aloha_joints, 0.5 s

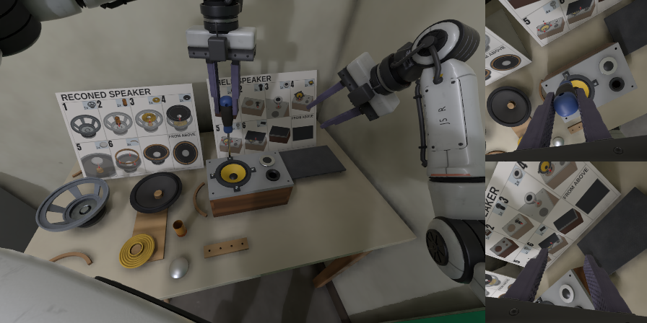R joints 63 3 -19 72 -136 96 55, 652 -34 250, 37 51 -78, -27 -74 -62, 57. L joints 117 30 -106 73 -67 96 51, 536 195 293, 0 0 -100, 16 -99 0, 33. Torso joints 366. Base. Head 18 46. Camera 147 25 536, 66 22 -72, 31 -95 0
[2.049, 0.517, -1.842, 1.275, -1.172, 1.671, 0.886, 0.26, 1.102, 0.055, -0.333, 1.262, -2.374, 1.677, 0.958, 0.44, 0.366, 0.000, 0.000, 0.000, 0.318, 0.801]

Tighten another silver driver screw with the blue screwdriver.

[2.104, 0.496, -1.940, 1.272, -1.109, 1.631, 1.887, 0.01, 1.103, 0.055, -0.333, 1.262, -2.374, 1.678, 0.958, 0.44, 0.366, 0.000, 0.000, 0.000, 0.317, 0.801]
